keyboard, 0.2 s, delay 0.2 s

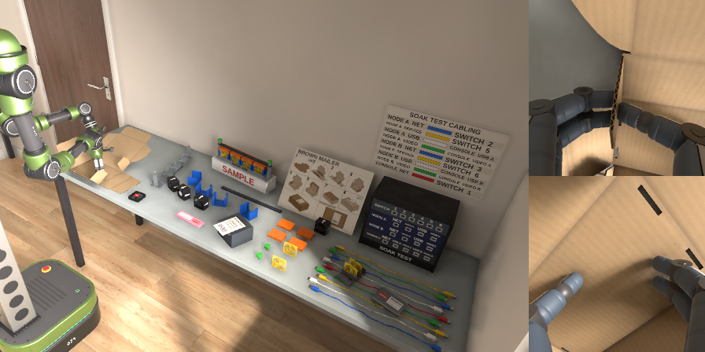R -781 1124 1725, 5 100 1, 36 -1 -93, 73, tips 0 -45 145, 12 44 147, -12 45 146. L -867 1095 1873, -15 99 8, 84 17 -51, 0, tips 0 7 128, 12 -8 129, -12 -7 131. Base. Camera 1143, 4 54 84, 100 -7 0

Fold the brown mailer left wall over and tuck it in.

R> x15 L> a6 f5 s12 i5 l2
